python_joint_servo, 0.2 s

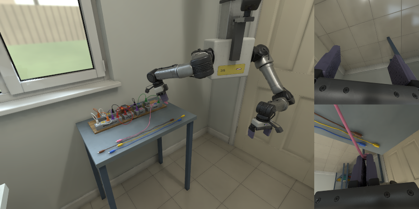R joints 95 15 104 128 -96 -93 -32, 183 -513 948, 13 35 -93, -94 34 0, 5. L joints 40 13 -62 95 41 -102 64, 448 8 765, 0 0 -100, 0 -100 0, 94. Torso joints 313. Base. Camera 1133 -692 1371, -90 12 -43, 15 99 -5
right.servo_j([1.663, 0.263, 1.814, 2.235, -1.681, -1.632, -0.561])
right.gripper.move(0.005)
left.servo_j([0.691, 0.222, -1.088, 1.652, 0.718, -1.779, 1.116])
left.gripper.move(0.094)
torso.move(0.313)
base.move(0.000, 0.000, 0.000)

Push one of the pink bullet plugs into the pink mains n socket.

right.servo_j([1.640, 0.250, 1.755, 2.274, -1.557, -1.560, -0.366])
right.gripper.move(0.000)
